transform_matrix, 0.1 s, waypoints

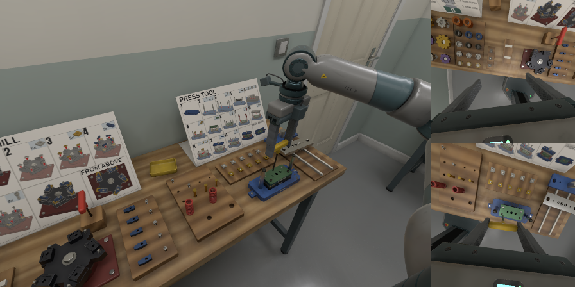R 512 -416 1023, 0 0 -100, 24 -97 0, 77. L 391 401 1125, 0 0 -100, 41 -91 0, 128. Base. Camera 134 -34 1419, 73 -31 -61, -39 -92 0
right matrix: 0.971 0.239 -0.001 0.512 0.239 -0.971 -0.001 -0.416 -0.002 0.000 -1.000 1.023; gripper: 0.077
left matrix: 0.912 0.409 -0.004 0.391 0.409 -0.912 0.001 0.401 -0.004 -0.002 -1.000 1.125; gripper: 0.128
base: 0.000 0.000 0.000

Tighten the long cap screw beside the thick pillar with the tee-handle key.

right matrix: 0.969 0.248 -0.001 0.512 0.248 -0.969 -0.001 -0.416 -0.001 0.000 -1.000 1.017; gripper: 0.067
left matrix: 0.913 0.409 -0.006 0.391 0.409 -0.913 -0.004 0.402 -0.007 0.001 -1.000 1.125
base: 0.000 0.000 -0.001
